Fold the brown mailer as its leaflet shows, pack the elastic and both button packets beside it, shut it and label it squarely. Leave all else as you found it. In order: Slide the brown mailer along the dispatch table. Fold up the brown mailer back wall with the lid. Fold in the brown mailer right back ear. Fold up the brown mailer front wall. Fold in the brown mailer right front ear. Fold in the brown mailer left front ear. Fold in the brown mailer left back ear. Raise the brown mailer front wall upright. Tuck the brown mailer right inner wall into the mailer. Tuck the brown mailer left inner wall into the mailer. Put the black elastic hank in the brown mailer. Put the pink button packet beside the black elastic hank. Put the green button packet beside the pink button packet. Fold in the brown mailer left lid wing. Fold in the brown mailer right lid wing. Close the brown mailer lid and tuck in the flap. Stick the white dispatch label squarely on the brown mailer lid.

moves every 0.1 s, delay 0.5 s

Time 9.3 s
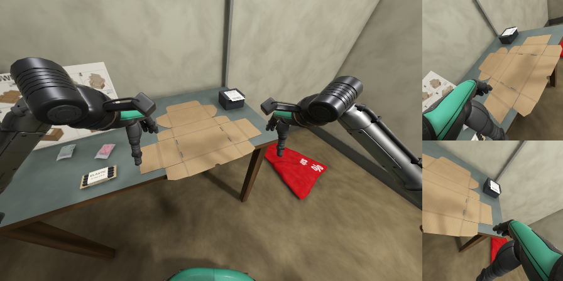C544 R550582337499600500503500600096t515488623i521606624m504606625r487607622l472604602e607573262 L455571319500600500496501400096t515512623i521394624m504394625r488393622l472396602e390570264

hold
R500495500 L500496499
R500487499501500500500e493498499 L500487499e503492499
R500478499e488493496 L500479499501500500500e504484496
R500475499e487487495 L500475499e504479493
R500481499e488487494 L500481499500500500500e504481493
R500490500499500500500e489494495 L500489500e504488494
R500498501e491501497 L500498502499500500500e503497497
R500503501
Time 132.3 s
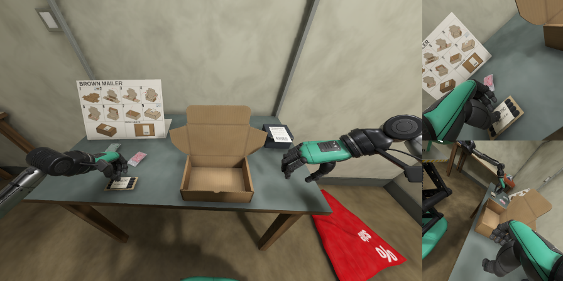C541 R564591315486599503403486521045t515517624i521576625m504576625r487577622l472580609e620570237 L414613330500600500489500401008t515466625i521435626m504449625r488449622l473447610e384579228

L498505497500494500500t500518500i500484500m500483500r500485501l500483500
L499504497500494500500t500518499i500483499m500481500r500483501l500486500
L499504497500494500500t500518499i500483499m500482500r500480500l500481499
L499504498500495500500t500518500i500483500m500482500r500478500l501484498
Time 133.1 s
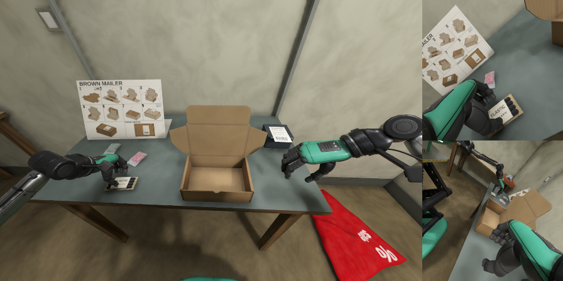C541 R564591315486599503403486521045t515517624i521576625m504576625r487577622l472580609e620570237 L413615329500600500499500400054t515487624i521419625m504419625r488422622l472418610e385581226

hold
hold
L500510500t500494500i500506500m500505500r500506500l500504502
L500520499l500504502
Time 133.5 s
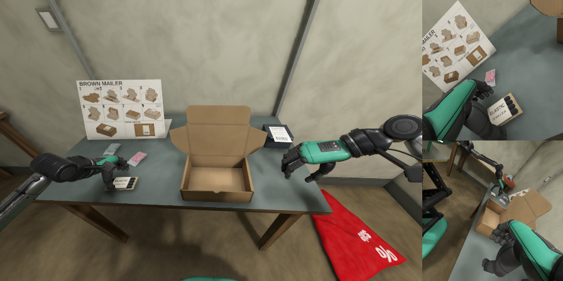C541 R564591315486599503403486521045t515517624i521576625m504576625r487577622l472580609e620570237 L413616329500600500502500400081t515501624i521405625m504405625r488405621l473407608e386581225

L500521499t500495500i500506500m500505500r500506500
L500515500t500495500i500506500m500505500r500506500l500504501
L500508500t500495500i500506500m500505500r500506500l500505501
Lt500495500i500506500m500505500r500506500l500504500
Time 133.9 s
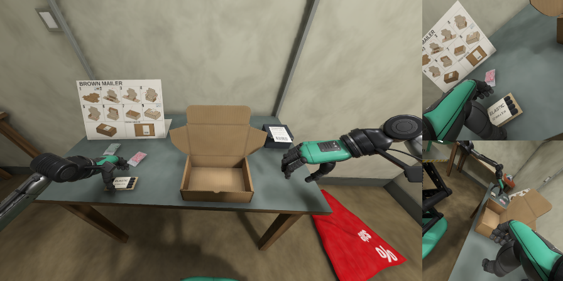C541 R564591315486599503403486521045t515517624i521576625m504576625r487577622l472580609e620570237 L413617329500600500502500400079t515500624i521406625m504406625r488406621l472405607e386582225

Lt500495500i500506500r500505500l500501499
Lt500495500i500505500r500505500l499498499
Lt500495500i500505500m500505500r500505500l499497498
Lt500495500i500505500m500505500r500505500l499497498
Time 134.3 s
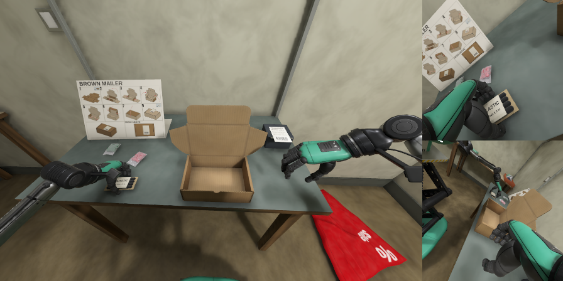C541 R564591315486599503403486521045t515517624i521576625m504576625r487577622l472580609e620571237 L413623329500600501502501400065t515494624i521415625m504412625r488414621l473413610e387583224

Lt500495500i500505500m500505500r500505500l499497498
Lt500494500m500505500r500501500l499492498
Lt500499500i500505500m500505500r500499500
Lm500505500
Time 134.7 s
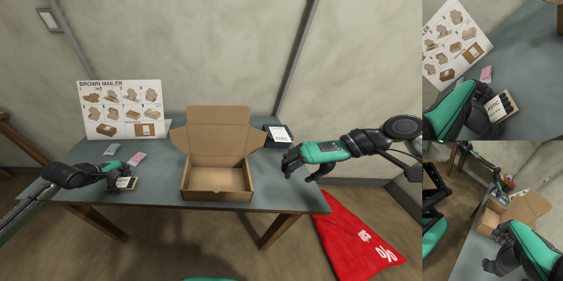C541 R564591315486599503403486521045t515517624i521576625m504576625r487577622l472580609e620571237 L413623329500600501502501400059t515491624i521419625m504414625r488421621l473417611e387583224

Lm500505500
Lm500500501
Lt500497500i500501500
Lt500491500i500503500m500501500
